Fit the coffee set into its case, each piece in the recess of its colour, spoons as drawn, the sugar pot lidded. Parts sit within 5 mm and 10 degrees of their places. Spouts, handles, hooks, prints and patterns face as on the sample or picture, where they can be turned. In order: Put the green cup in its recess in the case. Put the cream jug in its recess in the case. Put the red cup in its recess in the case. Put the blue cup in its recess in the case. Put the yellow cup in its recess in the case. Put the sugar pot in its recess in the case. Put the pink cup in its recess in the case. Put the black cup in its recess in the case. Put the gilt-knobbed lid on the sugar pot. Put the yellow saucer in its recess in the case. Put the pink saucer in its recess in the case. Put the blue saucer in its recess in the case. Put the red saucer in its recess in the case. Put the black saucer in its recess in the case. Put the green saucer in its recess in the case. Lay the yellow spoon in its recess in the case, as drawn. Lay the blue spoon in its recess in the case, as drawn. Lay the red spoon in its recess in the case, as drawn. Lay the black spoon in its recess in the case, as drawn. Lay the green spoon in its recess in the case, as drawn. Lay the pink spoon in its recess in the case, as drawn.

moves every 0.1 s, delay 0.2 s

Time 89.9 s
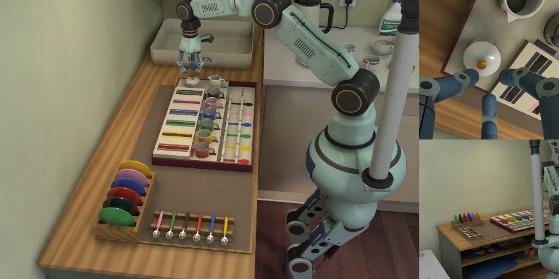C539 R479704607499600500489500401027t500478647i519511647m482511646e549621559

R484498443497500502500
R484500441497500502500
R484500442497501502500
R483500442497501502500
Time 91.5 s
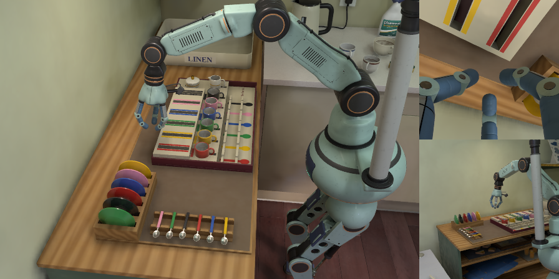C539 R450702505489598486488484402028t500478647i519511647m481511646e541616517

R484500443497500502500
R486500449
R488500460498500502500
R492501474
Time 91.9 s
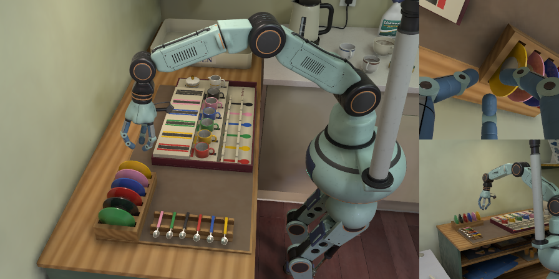C539 R443702481487598483488481402028t500478647i519511647m481511646e536624506

R496500487
hold
R500500499
R500500500
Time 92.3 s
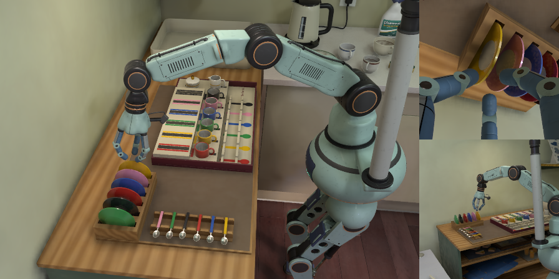C539 R441702473486597481489480403028t500478647i519511647m481511646e534627503

hold
R500501500t500505500i496498500m503498500
R500508499499501500500
R500515498498501500500t500505500i496497500m503498500
R499516498t500505500i496497500m504498500
R499513498499500500500t500505500i496497500m503498500
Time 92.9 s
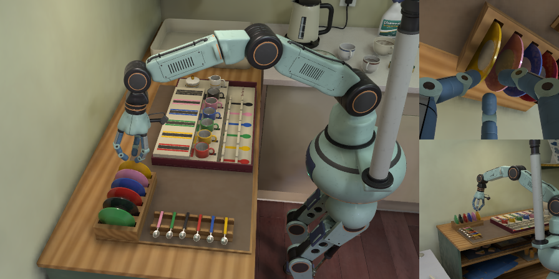C539 R441704473486597480488479403021t500482647i516509647m484510646e534628503

Rt500505500i495498500m504498500
R500502500t500505500i495498500m504498500
Rt500505500i495497500m504498500
Rt500500499i495497500m504497501
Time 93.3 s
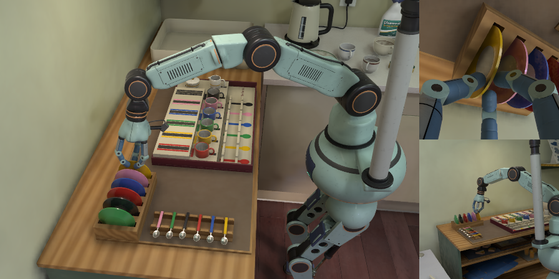C539 R441709472485597479488477403011t500488647i511507647m488508646e533629503

Rt500499499i500499499m504497500
Rt500504499i497497498m502498499
R500498500t500510497i493495496m505497496
R500494500t500513494i488492493m509494493
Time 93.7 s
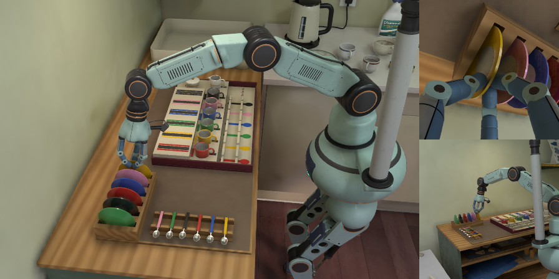C539 R441709472485597479488477403006t500488647i508505647m492505647e533629503

R500488500t500513493i487491492m511492492
R500477500m509492493
R500468500i489490492
R500471500
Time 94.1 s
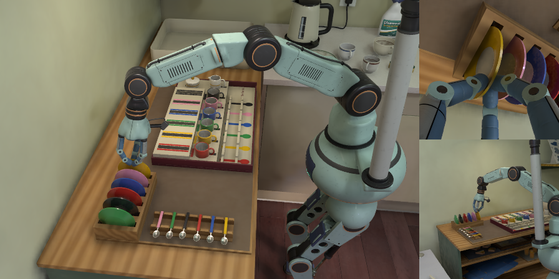C539 R441705472485597479488477403001t500491647i506505646m493505645e534627503

R501481500
R502491503
R505497509
R512500522499500500500i490489492m508491494
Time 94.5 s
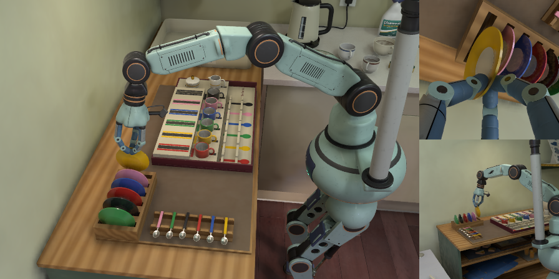C539 R441694472485597479488477403001t500491647i506505646m494505645e535625503

R519499534
R526499545498499500500
R529500549498499500500
R530500552498500500500
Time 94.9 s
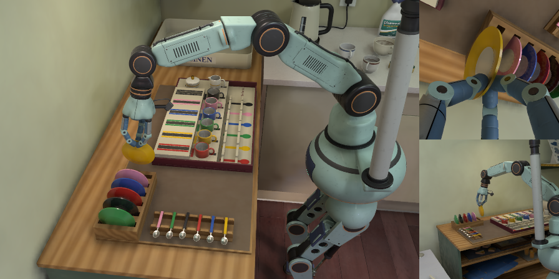C539 R447694483485596478488476404001t500490647i506505646m493505645e543614511

R530500552498500500500
R529500551i491489492m507491494
R528501549499500499500
R523502540499500499500
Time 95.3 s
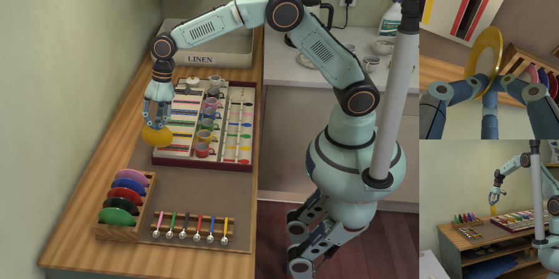C539 R460694506484595474489472405001t500490647i506505646m493505645e553603521

R517503530499499500500
R510504518
R504505508t500513493i492489493m506492495
hold
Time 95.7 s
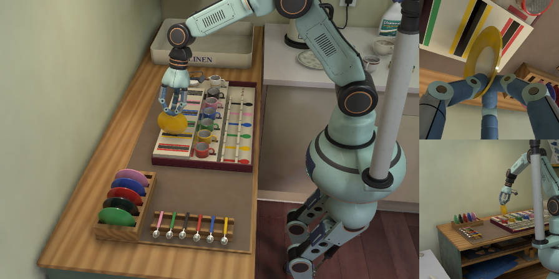C539 R469695522484595472489470405001t500490647i506505646m493505645e558600527

R500501500
hold
hold
R501503500499500500500
